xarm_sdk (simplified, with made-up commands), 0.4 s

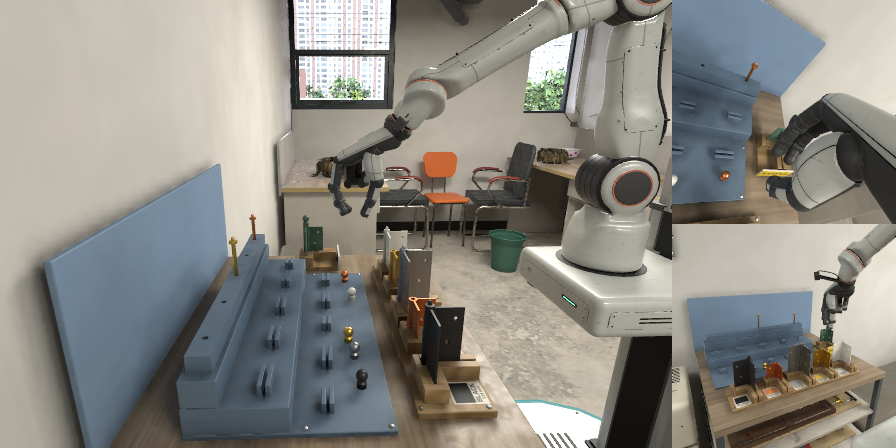R 598 -97 129, 4 -2 -100, 89 -45 4, 27, tips 21 42 177, 34 90 178, 9 91 178, -14 57 93, -30 56 83. Base. Camera 675 801 359, -3 -96 -29, -100 4 0
arm.set_servo_cartesian([597.6, -97.3, 128.9, 177.8, -0.1, 63.0])
arm.set_gripper_position(168)
arm.move_thumb(21.5, 42.3, 177.0)
arm.move_index(34.1, 90.5, 177.9)
arm.move_middle(9.0, 90.6, 178.0)
arm.move_ring(-13.8, 57.3, 92.5)
arm.move_little(-30.4, 55.5, 83.4)
base.move(0.0, 0.0, 0.0)

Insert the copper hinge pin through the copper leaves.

arm.set_servo_cartesian([687.0, -84.8, 141.3, 178.0, -0.5, 80.2])
arm.move_thumb(21.3, 42.1, 176.7)
arm.move_index(33.7, 90.7, 178.0)
arm.move_ring(-13.8, 57.4, 94.1)
arm.move_little(-30.2, 55.0, 84.3)
base.move(-0.1, 0.0, 0.0)
